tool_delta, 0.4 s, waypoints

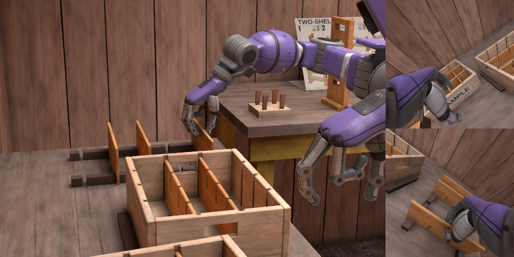R 20 423 1397, 0 100 -1, -97 0 -22, 15, tips 15 32 124, 23 63 125, 6 61 125, -10 40 66. L 186 284 674, -7 100 4, 98 6 18, 64, tips 15 -7 125, 24 -85 126, 7 -86 125, -10 -40 66. Base. Camera 506, 0 29 96, 100 0 0

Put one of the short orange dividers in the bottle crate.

R500499515500500500489t500506500i500494500m500492500r500500499 L500500500500500500499t500500500i500500500m500500500r500500499 B500500500
